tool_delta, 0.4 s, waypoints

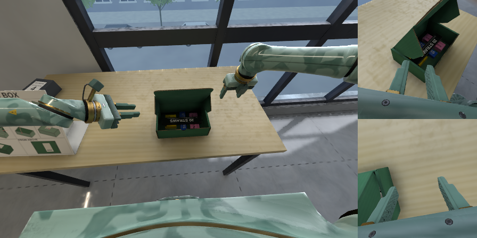R 238 419 424, -1 98 21, 100 -1 7, 70. L -168 372 295, 65 58 48, 54 8 -84, 29. Base. Camera 1364, 0 82 57, 100 0 0

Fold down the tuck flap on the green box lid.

R500500501500500500500 L519491497476512531505 B500500500
